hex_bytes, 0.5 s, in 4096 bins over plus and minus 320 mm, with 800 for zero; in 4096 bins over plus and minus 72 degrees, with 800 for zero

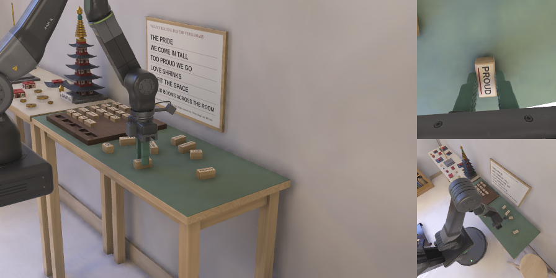R -174 558 1368, 0 100 0, 50 0 -87, 23. Base. Camera 1324, 1 34 94, 100 -3 0

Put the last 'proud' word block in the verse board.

7E17717138017FF7F2E8B800800800
